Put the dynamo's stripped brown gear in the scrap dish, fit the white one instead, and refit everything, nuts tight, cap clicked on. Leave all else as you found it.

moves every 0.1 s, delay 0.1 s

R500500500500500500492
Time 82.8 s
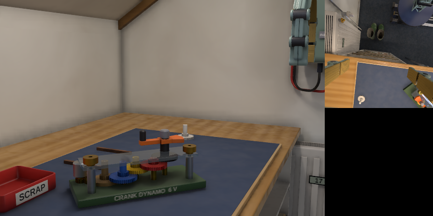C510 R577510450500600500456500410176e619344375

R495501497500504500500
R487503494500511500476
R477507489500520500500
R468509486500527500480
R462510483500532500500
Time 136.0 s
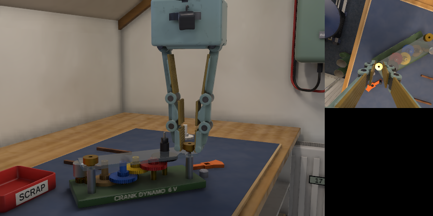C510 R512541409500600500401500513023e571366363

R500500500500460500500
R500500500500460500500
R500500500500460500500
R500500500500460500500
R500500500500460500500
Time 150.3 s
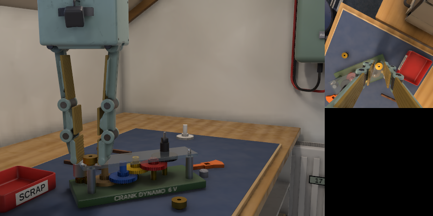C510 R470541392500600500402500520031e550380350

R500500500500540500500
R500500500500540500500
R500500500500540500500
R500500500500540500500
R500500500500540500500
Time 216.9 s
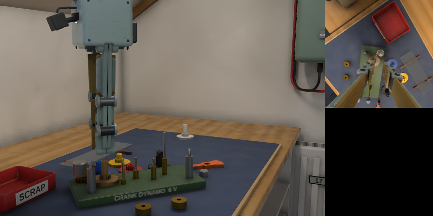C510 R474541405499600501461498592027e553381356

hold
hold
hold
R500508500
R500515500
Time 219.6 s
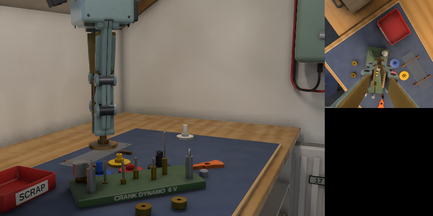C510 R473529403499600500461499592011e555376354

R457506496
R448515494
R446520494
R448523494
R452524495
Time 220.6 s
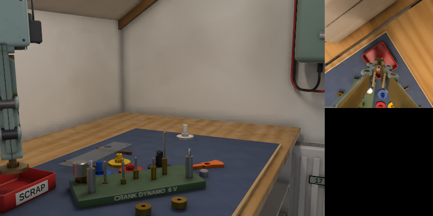C510 R435542398501600500461500592011e533410352

hold
R499507500
R499514500
R500520500
R500519500
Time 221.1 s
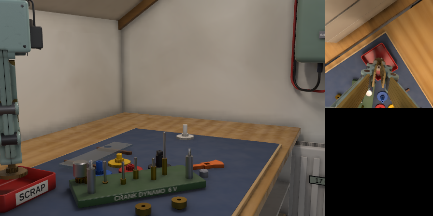C510 R435546398501600500461501592011e532413352

R500515500
R500512500
hold
hold
R500501500
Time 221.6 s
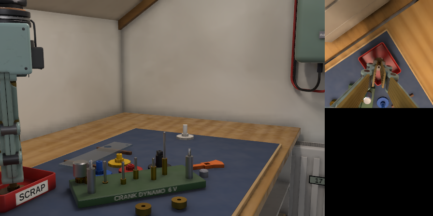C510 R435552398500600500461500592011e531415353

hold
hold
hold
R500500500500500500516
hold
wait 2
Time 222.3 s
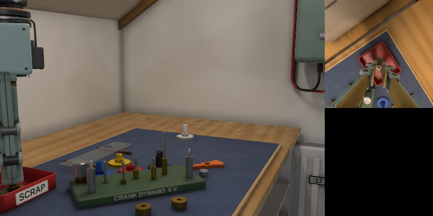C510 R435552398500600500461500592027e531415352

hold
hold
R500490500
R500480501
R504476504
R508481510
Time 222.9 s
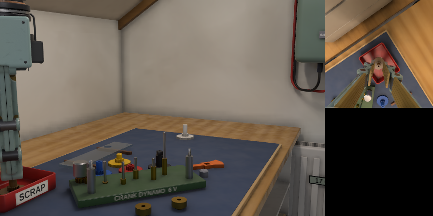C510 R435546398500600500461500592027e533411352

R517486522
R526490532
R531495539
R532496541
R533498541
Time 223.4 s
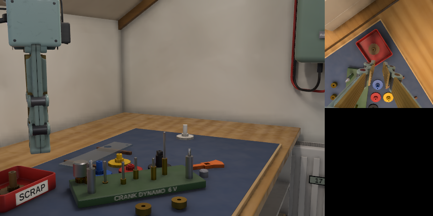C510 R447541414499600500461500592027e541405362

R533500541
R533500542
R533501542
R533501541
R533502541
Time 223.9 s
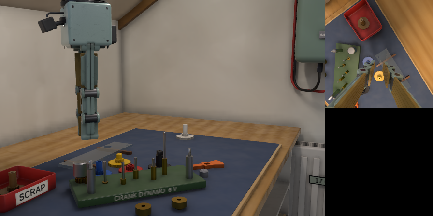C510 R465541436499600499461500592027e551403376

R533502541
R533503542
R533503541
R533504541
R533504542
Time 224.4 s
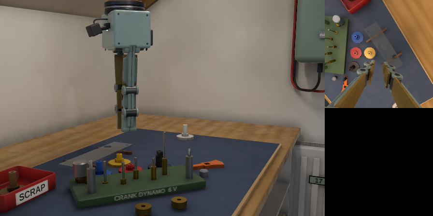C510 R480542456500600499461501592027e559404386

R533504542
R533504541
R533503541
R533504541
R532505541
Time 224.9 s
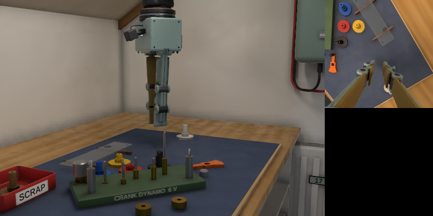C510 R499544481500600499461501592027e571411402

R532505540
R530505537
R523504528
R515503520
R507500510
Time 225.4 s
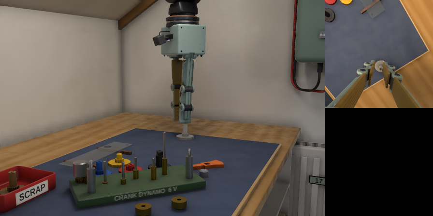C510 R514546500500600499461501592027e579419412

hold
R500501499
hold
R500501500
R499507500
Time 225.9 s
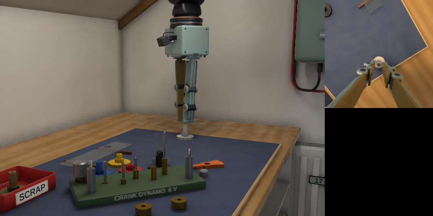C510 R515546501500600500461500592027e579419412

R499514500
R499517500
R500513500
R500506500
hold
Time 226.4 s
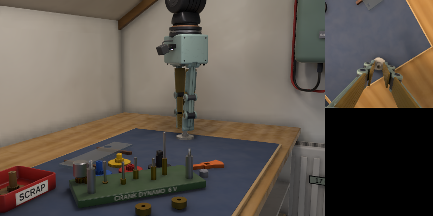C510 R515553501500600500461500592027e578423413

hold
R500499500500500500473
R500500500
hold
hold
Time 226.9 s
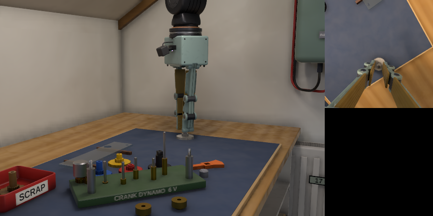C510 R515553501500600500461500592013e578423413

hold
hold
hold
hold
R497491494
R494483486
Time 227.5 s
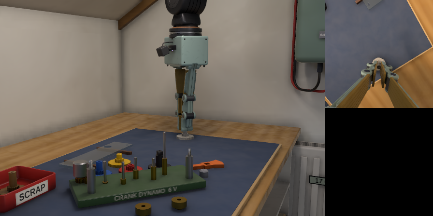C510 R515552501500600500461500592010e578421412

R489476473
R484478462
R480479455
R480481453
R479484452
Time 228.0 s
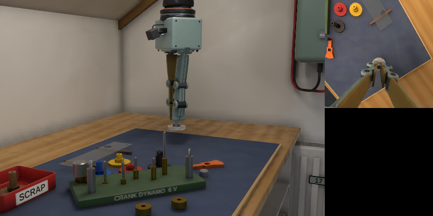C510 R506541481500600502461498592010e574401399

R479486452
R479487451
R479488451
R479489451
R478491451
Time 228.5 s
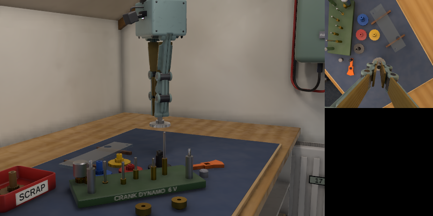C510 R496534454500600501462499592010e568387383

R478493451
R479494450
R479495450
R478496450
R478498451
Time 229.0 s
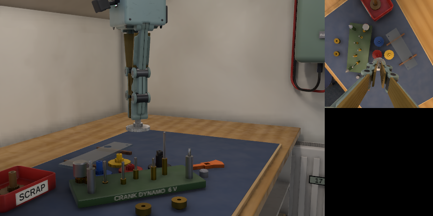C510 R484531427500600501461499592010e562379368

R478501451
R480507453
R482512457
R487515470
R493516484
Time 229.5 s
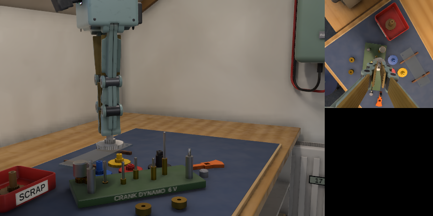C510 R475535404501600501461499592010e554378355

R498511495
R500504499
hold
hold
hold
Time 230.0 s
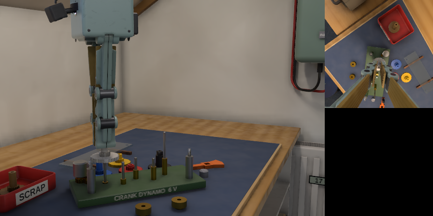C510 R474538403500600500461500592010e553379356

hold
R499502500
R499504500
R500505500
R500505500
R500505500
R500505500
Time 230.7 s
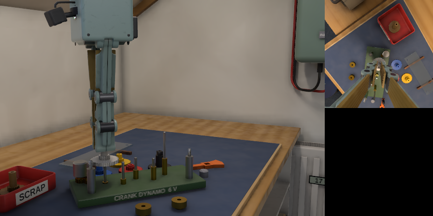C510 R474540403500600500461500592010e553381356

R500505500
R500506500
R500506500
R500505500
R500505500
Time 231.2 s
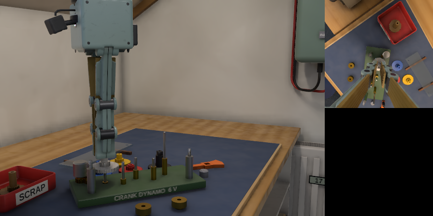C510 R474543403500600500461500592010e552383357

R500506500
R500506500
R500505500
R500505500
R500505500
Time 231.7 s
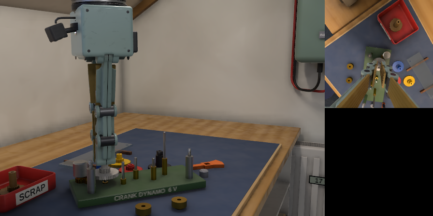C510 R474546403500600500461500592010e551384357

R500505500
R500505500
R500505500
hold
R500501500
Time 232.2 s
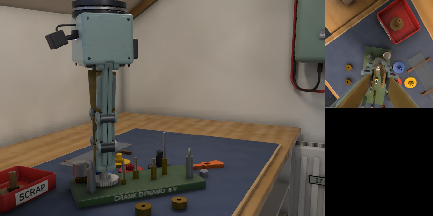C510 R474548403500600500461500592010e550386358

hold
hold
R500501500500500500516
hold
hold
hold
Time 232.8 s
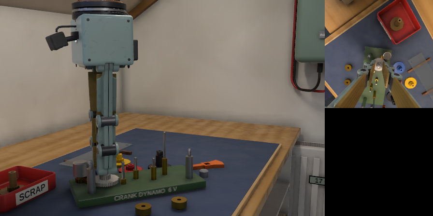C510 R474549403500600500461500592027e550386358

hold
hold
R500490500
R500481501
R499477503
R498482507
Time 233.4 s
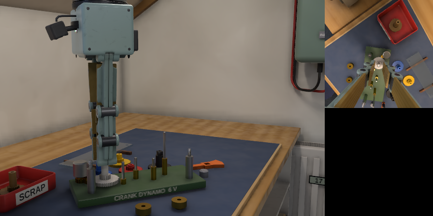C510 R474542403500600500461500592027e552382357

R495493518
R492503529
R490515536
R489519535
R492518527
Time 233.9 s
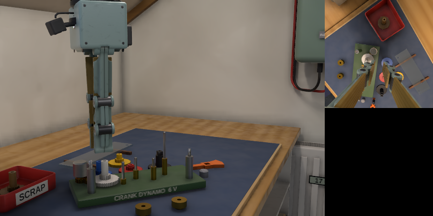C510 R470544418501600499461501592027e550392365

R495515517
R497508508
hold
hold
hold
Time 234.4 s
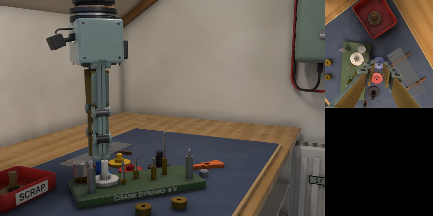C510 R468548422500600499461501592027e549397368

R500507500
R500514500
R500516500
R500511500
R500505500
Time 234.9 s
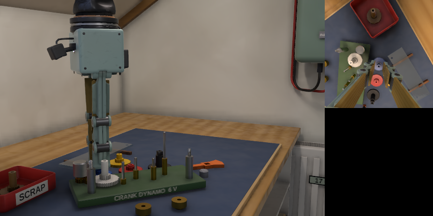C510 R468553422500600500461500592027e547400369

hold
hold
R500500500500500500473
hold
hold
hold
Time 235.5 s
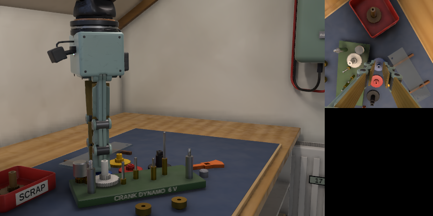C510 R468554422500600500461500592015e547401369

hold
hold
hold
hold
R501490498
R503479495
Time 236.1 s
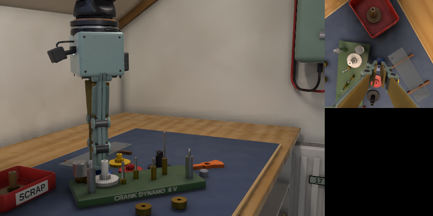C510 R468554422500600500461500592011e547401369

R508467487
R514464480
R520465471
R522471467
R522484467
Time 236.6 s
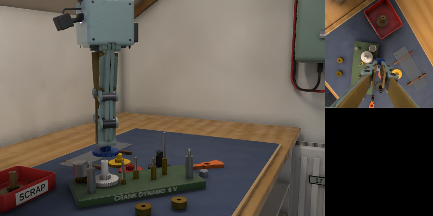C510 R475537412498600501461498592011e556379359

R519498472
R512510482
R506515490
R502512497
hold
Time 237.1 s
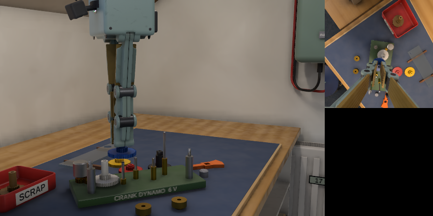C510 R482539402500600500461500592011e557375356

R500499500
hold
hold
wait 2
R500501500
R500503500
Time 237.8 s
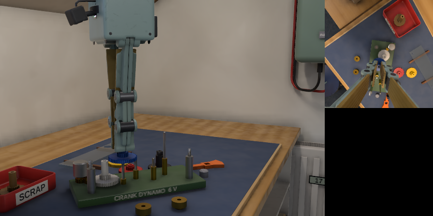C510 R482539402500600500461500592011e557375356

R500505500
R500505500
R500505500
R500506500
R500506500
